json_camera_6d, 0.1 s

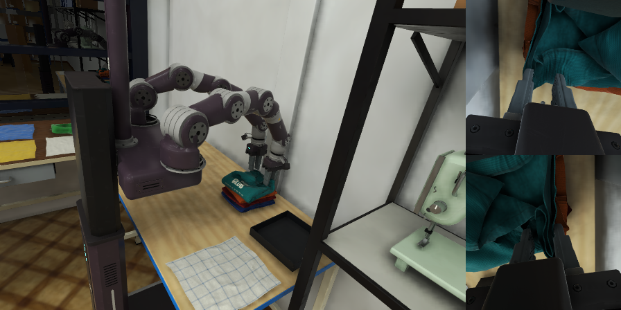R 168 124 1258, -17 89 43, 83 -11 55, 28. L 106 61 1345, -10 93 36, -83 12 -55, 28. Base. Camera 711, 11 -91 -41
{"right": {"position": [0.168, 0.124, 1.258], "rotation": [-0.535, -0.450, 0.715, 0.827, -0.106, 0.552], "gripper": 0.028}, "left": {"position": [0.106, 0.061, 1.345], "rotation": [0.551, 0.352, -0.757, -0.829, 0.122, -0.546], "gripper": 0.028}, "base": [0.000, 0.000, 0.000]}

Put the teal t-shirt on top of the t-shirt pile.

{"right": {"position": [0.173, 0.121, 1.259], "rotation": [-0.535, -0.450, 0.715, 0.827, -0.105, 0.553], "gripper": 0.036}, "left": {"position": [0.110, 0.057, 1.346], "rotation": [0.551, 0.351, -0.757, -0.828, 0.123, -0.546], "gripper": 0.036}, "base": [0.000, 0.000, 0.000]}
